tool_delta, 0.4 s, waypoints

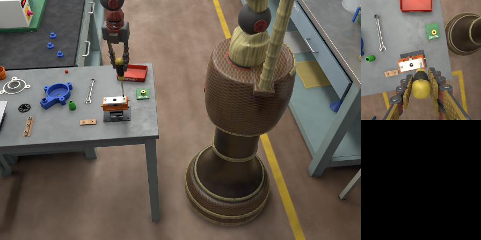R -220 842 1061, -2 100 1, 100 2 -6, 31. Base. Camera 1974, 1 74 67, 100 -2 0

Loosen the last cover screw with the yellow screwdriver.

R498503500498500616470 B500500500
